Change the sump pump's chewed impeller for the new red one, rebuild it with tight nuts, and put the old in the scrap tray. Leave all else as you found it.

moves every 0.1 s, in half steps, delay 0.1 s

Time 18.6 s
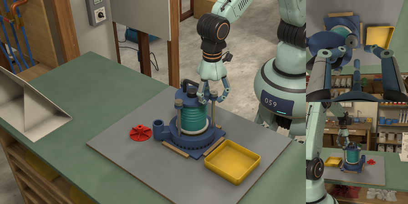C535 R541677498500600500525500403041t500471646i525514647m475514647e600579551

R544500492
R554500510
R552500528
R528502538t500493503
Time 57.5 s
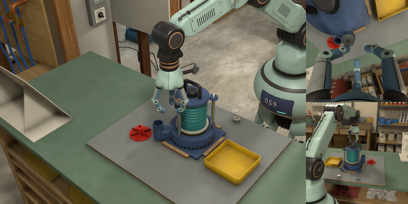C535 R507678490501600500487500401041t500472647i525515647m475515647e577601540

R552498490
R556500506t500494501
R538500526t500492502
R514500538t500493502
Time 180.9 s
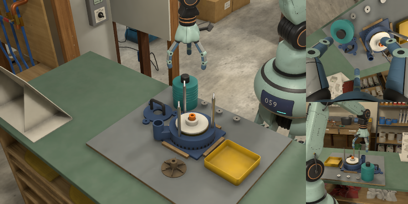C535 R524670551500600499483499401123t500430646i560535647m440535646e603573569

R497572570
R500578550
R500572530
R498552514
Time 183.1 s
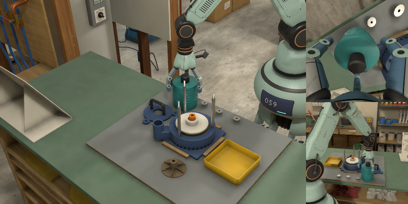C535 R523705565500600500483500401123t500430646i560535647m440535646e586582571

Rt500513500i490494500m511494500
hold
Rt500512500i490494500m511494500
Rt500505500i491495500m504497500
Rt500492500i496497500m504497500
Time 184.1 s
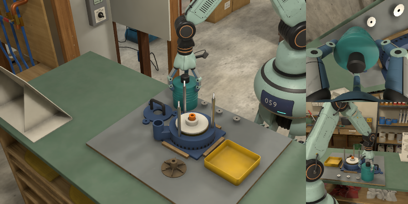C535 R523705565500600500483500401095t500442647i548527647m452527647e586582571

Ri443469472
hold
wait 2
R498478500
R498454500
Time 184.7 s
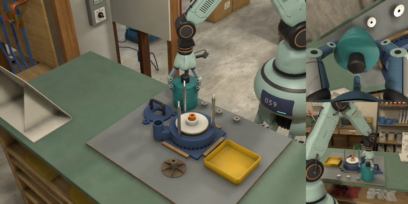C535 R524705565500600500483500401095t500443647i548527647m453527646e586581571

R498422500
R502386500
R502372496
R502376492
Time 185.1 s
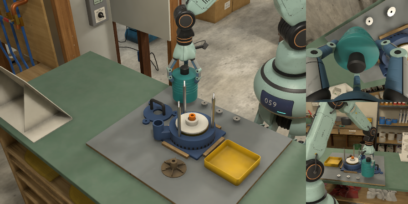C535 R523688565500600500483500401095t500443647i548527647m453527646e597576572

R502382482
R502384472
R502388460
R502396448
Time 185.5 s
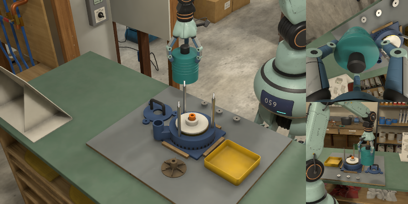C535 R523668562500600500483500401095t500443647i548527647m453527646e604573572

R503406436
R505414424
R505428414
R505442406
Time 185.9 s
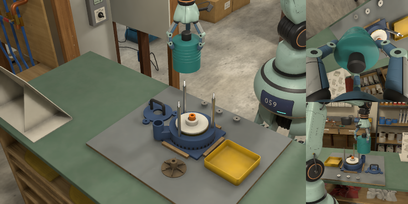C535 R524647546500600501483501401095t500443647i548527647m453527646e607572569

R505458400
R505474398498500500500
R505496400
R505516408
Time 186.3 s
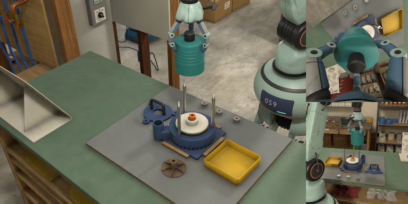C535 R525641524500600501483501401095t500443647i548527647m453527646e602575562

R503538436
R502556466
R500576490
R500586500
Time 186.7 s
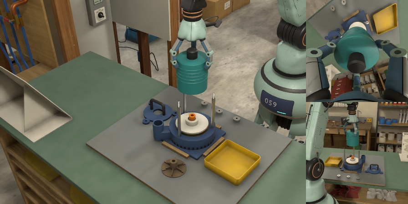C535 R526653512500600500483500401095t500443647i548527647m453527646e599578557

R502588502
R502578502
R502554502
R502528504
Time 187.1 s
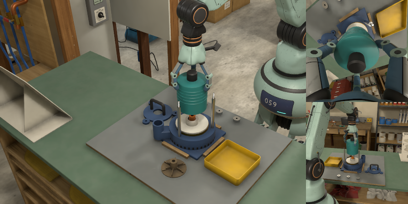C535 R526671512500600500483500401095t500443647i548527647m453527646e596580555

R502504502
hold
hold
hold
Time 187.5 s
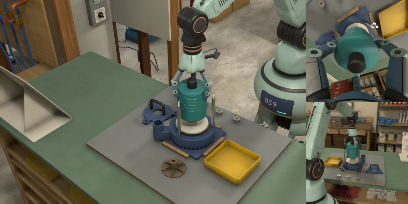C535 R526676512500600500483500401095t500443647i548527647m453527646e594581555

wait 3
R502492502
R502496502
R502500502
R502500502
R502500502
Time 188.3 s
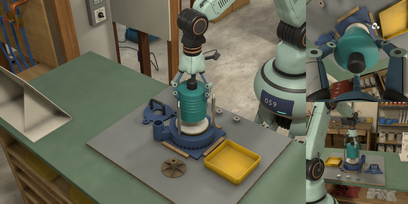C535 R526678512500600500483500401095t500443647i548527647m453527646e594581555

R502498500
R502500500
R500500500
R500498502
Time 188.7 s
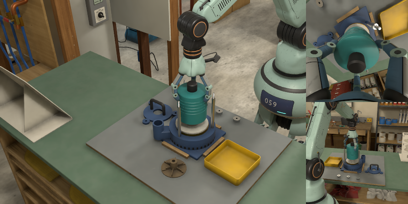C535 R526680512500600500483500401095t500443647i548527647m453527646e594581554

R502498502
R502500502
R502500500
R502500500
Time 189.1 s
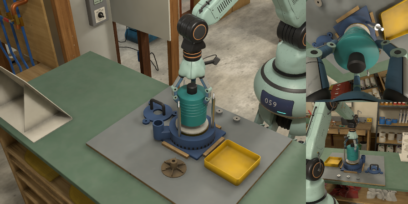C535 R526683512500600500483500401095t500443647i548527647m453527646e593582554

R502500500
R502500502
R502500502
R502500502
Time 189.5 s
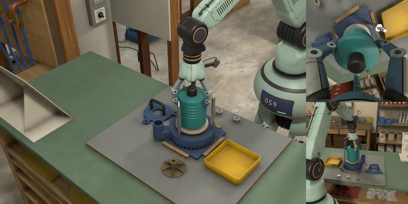C535 R526685512500600500483500401095t500443647i548527647m453527646e592583553

R502500500
R500498500
R502498500
R502498502
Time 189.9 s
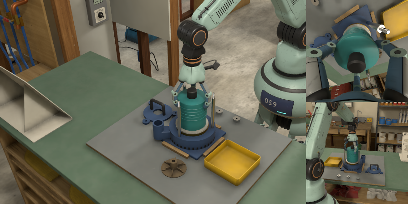C535 R526688512500600500483500401095t500443647i548527647m453527646e591583553

hold
hold
R500494500
hold
R502490500
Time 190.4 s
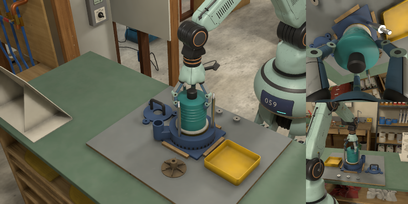C535 R526688512500600500483500401095t500443647i548527647m453527646e591583553

R502490502
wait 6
R502500500t500540492i448470477m552470477
Rt500518499i474485496m526485496
Rt500499500i500500501m500500501
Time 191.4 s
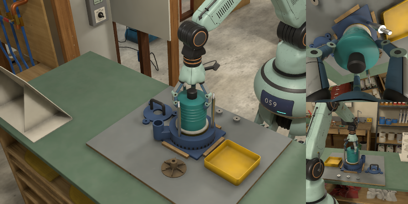C535 R526688512500600500483500401096t500443647i548527647m452527647e591583553

Rt500497500i502501500m498501500
Rt500496500i504502500m497502500
Rt500489500i511507500m489507500
Rt500489500i511507500m489507500
Rt500493500i507505500
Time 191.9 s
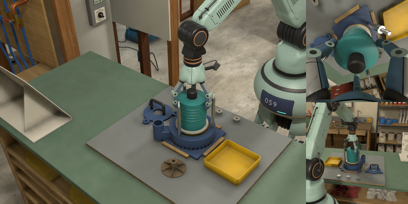C535 R526688512500600500483500401112t500435647i555531647m445531647e591583553

Rt500499499m498502499
Rt500501500
R500498500m501499500
R500488500
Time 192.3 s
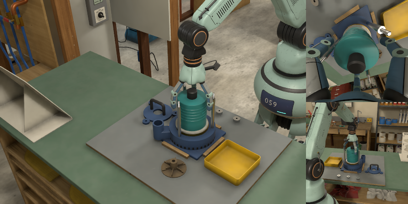C535 R526688512500600500483500401122t500431647i560534647m440535647e591583553

R500472500
R500448500
R498428500t500502500i499500500m502499500
R496426504500498500500t500511500i491495500m510495500
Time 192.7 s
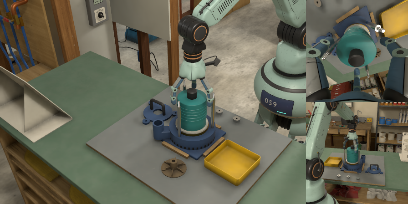C535 R526682512500600500483500401122t500431647i560534647m440534647e593582554

R492436512500494500500t500511500
R476448532500490500500t500510500i491495500m510494500
R460458554500486498500t500505500i491495500m510494500
R447474570500484498500t500504500i491494500m510494500
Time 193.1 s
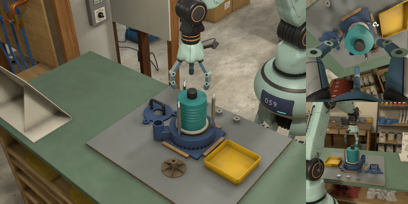C535 R522666517500600500489500401099t500442647i551530647m450529647e595579558

R441490577502482500500t500504500i491494500m510494500
R439508581502482502500t500506500i490494500m510494500
R441524579500482502500t500508500i490494500m510494500
R445542572500482500500t500508500i489494500m511494500
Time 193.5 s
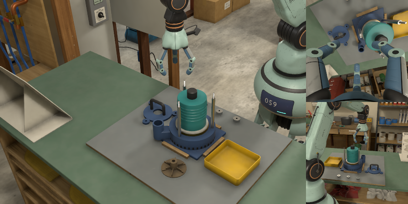C535 R509665534500600500502500400078t500448647i540523647m462522647e588582563

R449558566502480500500t500511500i489494500m511494500
R458572556502482502500t500512500i489494500m511494500
R466582546500482502500t500512500i493496500m505497500
R474588534500482502500t500513500i494497500m505497500
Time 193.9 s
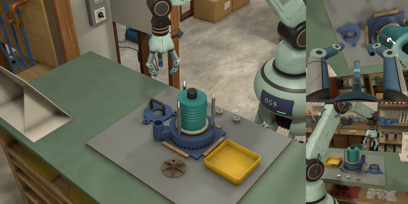C535 R499679547500600500516500401051t500461647i528516647m474515647e578588566

R482594524502482502500t500503499i496498499m504498499
R488592516502484500500t500514495i480489491m520489491
R494582508500486500500t500504499i497498499m502499499
R498564504500490502500t500516495i483490492m516491492
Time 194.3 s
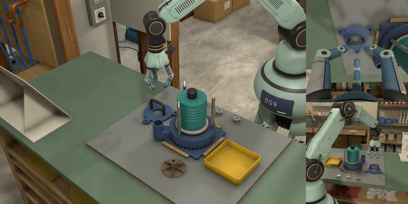C535 R496696552500600500528500404035t500470646i521512646m480512645e571594566

R500542502500494502500t500499502i508505504m491505504
R500520500t500498502
R500508500
hold
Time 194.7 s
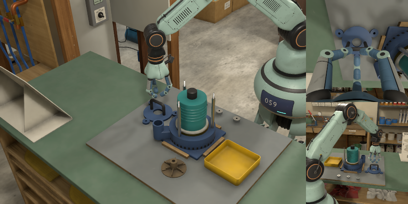C535 R495707552500600500533500406025t500477645i517510645m483510645e568598565

hold
hold
R500512498i501500500
R498526498
